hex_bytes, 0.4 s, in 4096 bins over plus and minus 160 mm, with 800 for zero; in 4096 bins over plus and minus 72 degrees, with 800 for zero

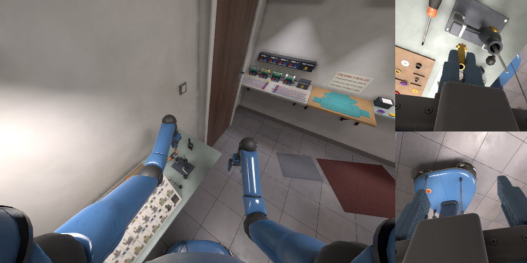R 234 729 391, 0 100 0, 100 0 -2, 94. L -154 729 557, 1 100 0, 93 -1 -38, 10. Base. Camera 962, 0 73 69, 100 0 0

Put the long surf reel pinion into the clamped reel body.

800800800800800800000800800800800800800EF28617997F9
